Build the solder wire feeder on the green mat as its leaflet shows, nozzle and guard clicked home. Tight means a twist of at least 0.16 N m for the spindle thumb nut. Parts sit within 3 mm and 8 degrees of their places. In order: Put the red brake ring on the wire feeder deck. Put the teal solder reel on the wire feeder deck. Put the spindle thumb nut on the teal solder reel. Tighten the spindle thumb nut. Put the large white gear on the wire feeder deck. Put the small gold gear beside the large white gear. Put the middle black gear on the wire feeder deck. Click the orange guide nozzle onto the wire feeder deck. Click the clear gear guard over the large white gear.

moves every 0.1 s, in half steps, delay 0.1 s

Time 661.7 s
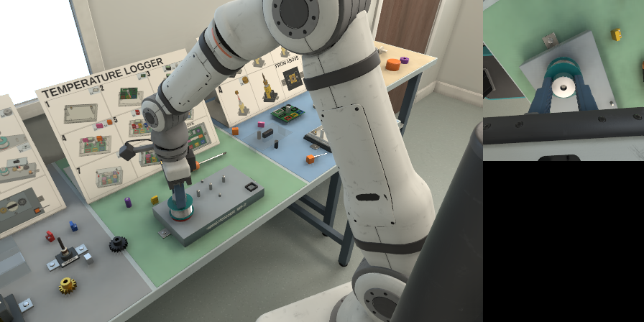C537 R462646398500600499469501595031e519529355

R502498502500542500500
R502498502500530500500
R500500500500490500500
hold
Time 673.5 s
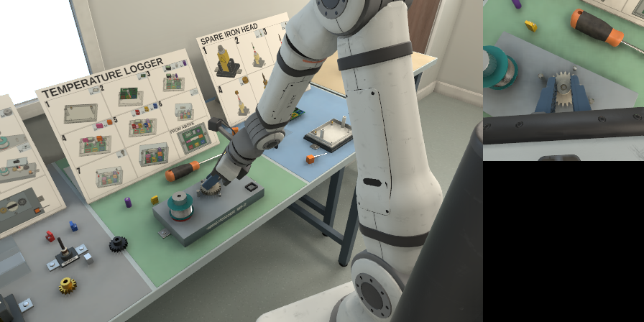C537 R476652420442579519530500595024e534528365

R500500500
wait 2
R515480494
R527456484500498500503
R516438460500494500500
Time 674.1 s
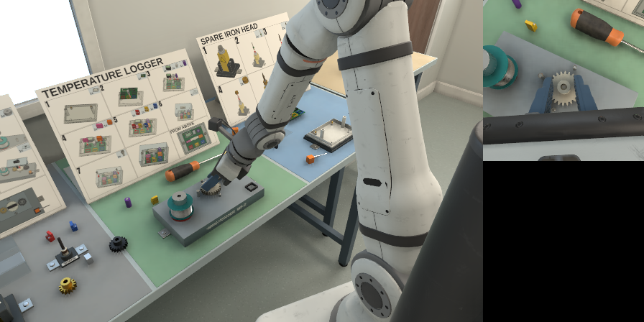C537 R477651420442579518530500595030e535527364

R491438434500488498500
R454456416500482498500
R424476408498480498500
R406494407498478498500
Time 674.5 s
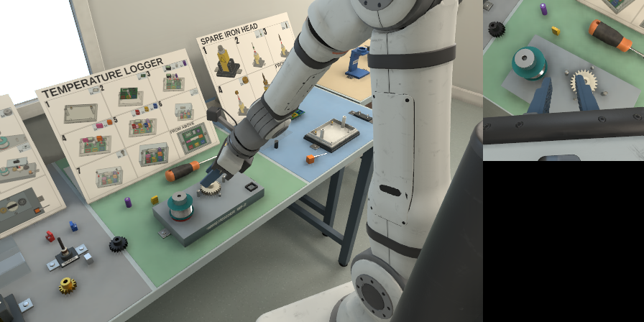C537 R475639408441579514523499597033e541521349

R402498407498476498500
R402500407498474498500
R402500409498472498500
R402500409500472498500
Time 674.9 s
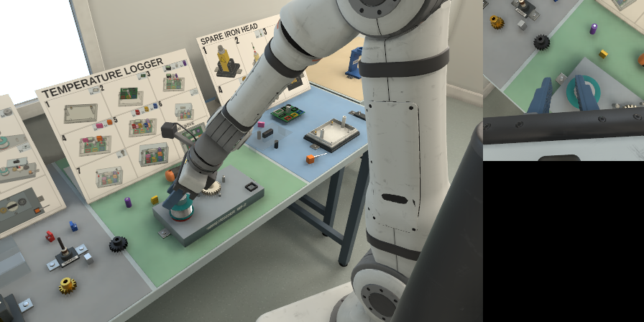C537 R455638389441581504506500600033e536521345

R402500409500474498500
R402506409498476498500
R402512413498476500500
R406524424498480500500
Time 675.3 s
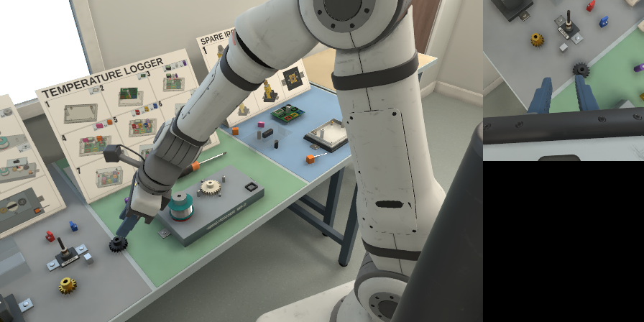C537 R435639370444582493488500599033e525524343

R416536437500484500500
R435542458500490500500
R455538475500494500500
R477522491
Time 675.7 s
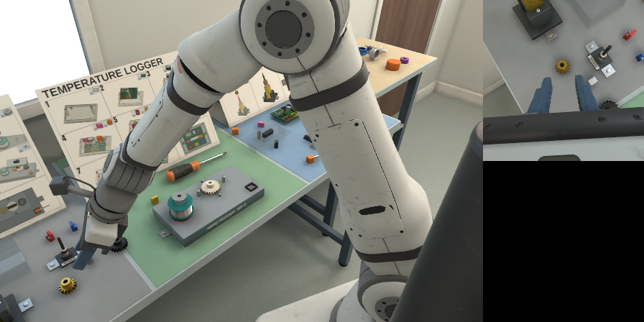C537 R418646357445583487476500597033e511530343

hold
R500500500
hold
R498504500
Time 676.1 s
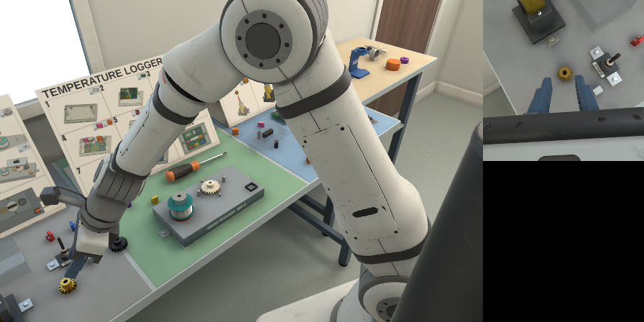C537 R415648356446583486475500597033e507532343

R488520500
R478538499
R470548496
R473542494
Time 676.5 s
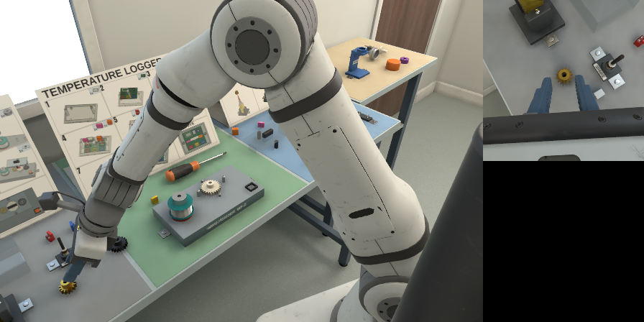C537 R413653355446583486475500597033e503534344

R479530493
R484520496
R494510497
hold
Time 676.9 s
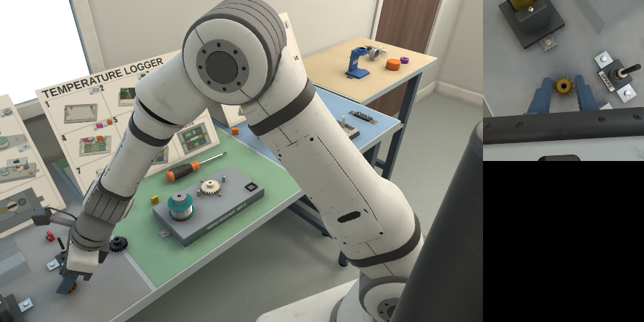C537 R408660354446583486475500597033e496539345

hold
R500500500500498502467
hold
R500500500500500500500
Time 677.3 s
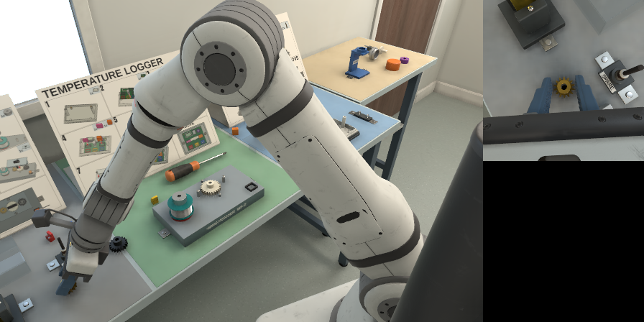C537 R408660354445582486475500597031e496539345

hold
hold
hold
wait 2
R500474500
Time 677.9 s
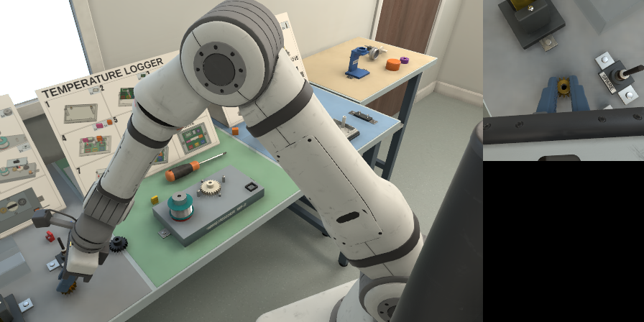C537 R408660354445582486475500597017e496539345

R502446502
R512418512500504500500
R527410526500506500500
R551422552500510500500
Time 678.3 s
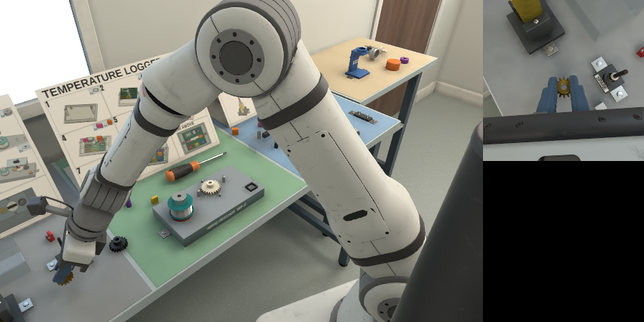C537 R409651355445582486476500597017e502535344

R574446575498514500500
R586472587498516500500
R590490592500516498500
R590500592502516498500
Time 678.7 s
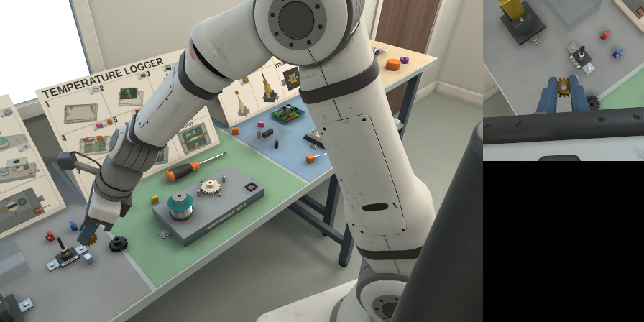C537 R422638369444582490484501599017e517527345

R591502594502518500500
R594502593500518500500
R594502593500518498500
R591502594500516498500
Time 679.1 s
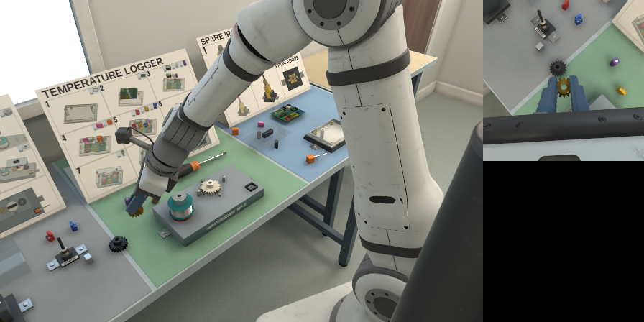C537 R442638388443582498497500600017e527524349

R590502592500516498500
R585506585500514500500
R574510572502510500500
R553518554502506498500
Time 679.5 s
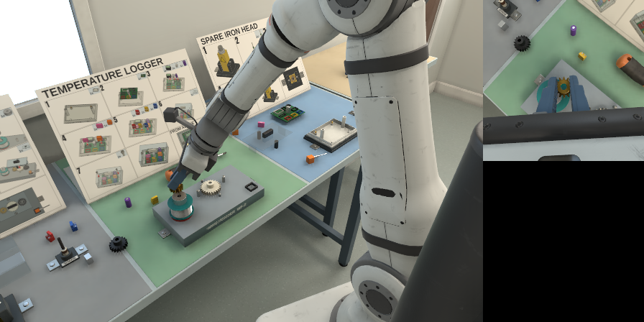C537 R460638406443582504508501600017e534524353

R533522535500504498500
R516524516
R507522505
R500512500
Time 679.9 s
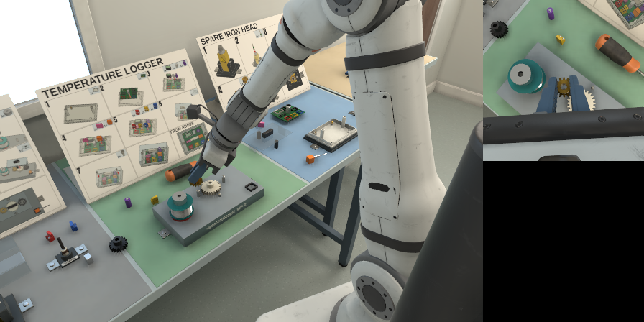C537 R468642414444583506511501599017e535525358

hold
R500500500
hold
hold
R500504498
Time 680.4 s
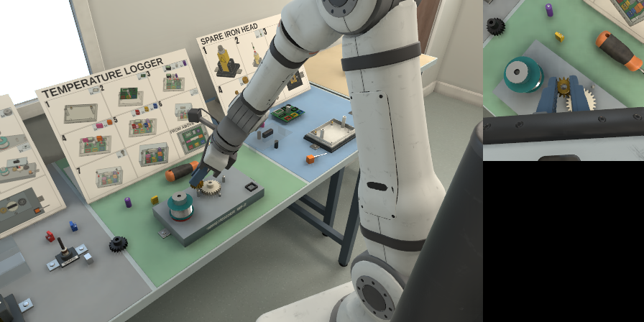C537 R468644414444583506511500599017e534525359

R500508498
R502510498
R502510498502502500500
R502512498
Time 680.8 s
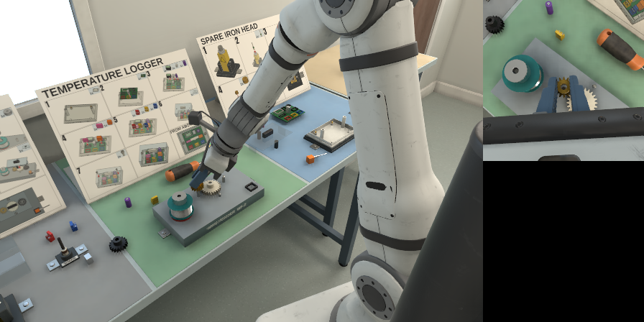C537 R469646414444583506511500599017e534526360

R500512498
R500512500
R500510500
R500510500
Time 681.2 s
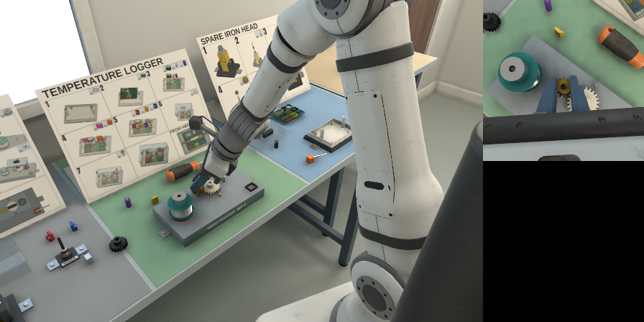C537 R469648413444582507512500599017e533527361

R500512500
R500512500
R500510500
R500510500
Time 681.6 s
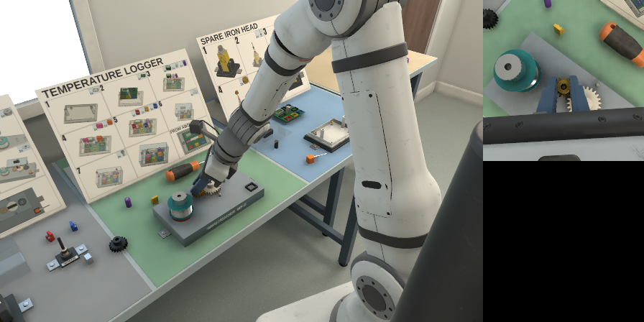C537 R469651413444582507512500599017e532527363

R500510500
R500508500
hold
hold
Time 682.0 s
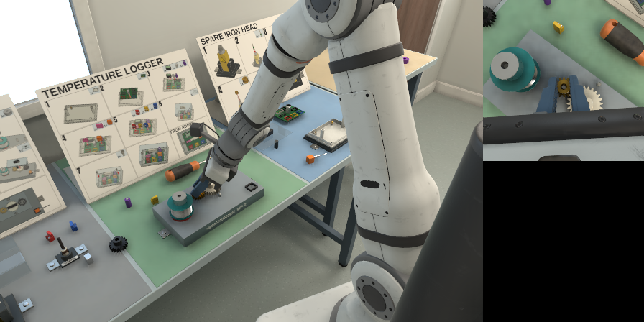C537 R469653413444582507512500599017e531528364

R500502500500500500512
hold
hold
hold
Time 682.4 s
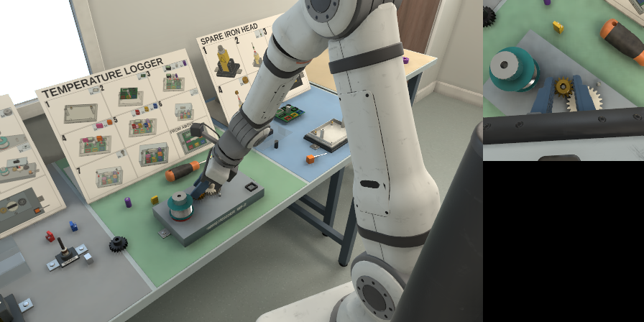C537 R469653414444582507512500599029e531528365

hold
R500498500
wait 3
R514478498
R526454490500498500505
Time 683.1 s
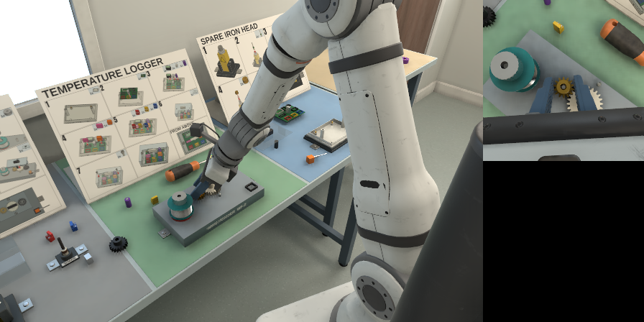C537 R469653413444582507512500599029e531528365

R511436465500496500500
R478436440498494500500
R439456422498490500500
R413480415500488500500
